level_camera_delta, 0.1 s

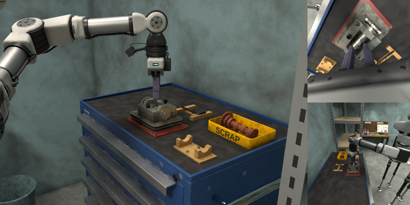R 7 293 945, 0 100 0, 5 0 100, 22. Base. Camera 1357, 0 32 95, 100 1 0

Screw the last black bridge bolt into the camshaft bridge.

R508500505500444500500 B500500500
